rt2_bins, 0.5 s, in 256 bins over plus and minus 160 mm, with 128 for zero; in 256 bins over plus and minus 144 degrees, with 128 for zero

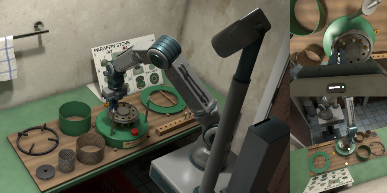R 522 177 168, 0 -1 -100, 3 -100 1, 6. Base. Camera -630 977 1253, 62 -53 -58, -58 -81 12

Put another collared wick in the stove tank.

0 128 128 128 128 128 128 212 128 128 128
